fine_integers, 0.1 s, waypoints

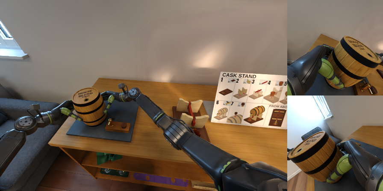R 603 128 105, -29 85 -44, 93 36 6, 96, tips 11 -20 120, 20 111 122, 4 108 125, -12 107 122, -28 103 103. L 586 217 107, 6 -90 -44, -100 -3 -7, 96, tips 10 22 119, 20 -112 122, 4 -108 125, -13 -107 121, -28 -104 102. Base. Head -13 41. Camera 107 -17 572, 73 -17 -66, -23 -97 0
60286,12835,10502,-11724,-17752,-8059,9600,1092,-2004,11962,1997,11093,12204,369,10758,12455,-1237,10702,12173,-2805,10324,10288,58576,21682,10717,15408,-15706,10378,9600,1029,2223,11854,2033,-11163,12172,360,-10844,12477,-1255,-10735,12135,-2821,-10446,10217,0,0,0,-2276,7198

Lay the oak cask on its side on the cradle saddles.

59837,13970,10879,-11650,-17800,-8120,9600,1614,-1104,12336,2183,10338,12505,416,10611,12497,-1231,10674,12174,-2824,10488,10260,58536,20601,10970,15360,-15728,10409,9600,1564,1025,12351,2198,-10371,12498,402,-10644,12526,-1262,-10751,12115,-2820,-10454,10236,-54,-39,-5,-2140,7198
